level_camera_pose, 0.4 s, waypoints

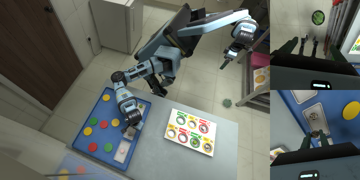R -10 938 259, -1 100 0, -84 -1 54, 29. L 621 755 664, 0 100 0, -52 0 -85, 110. Base. Camera 1009, 0 86 50, 100 0 0
R498735315499600500416499554029 L655689416500600500448500415110 B500500500

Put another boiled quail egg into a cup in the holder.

R537728317499600501416499554028
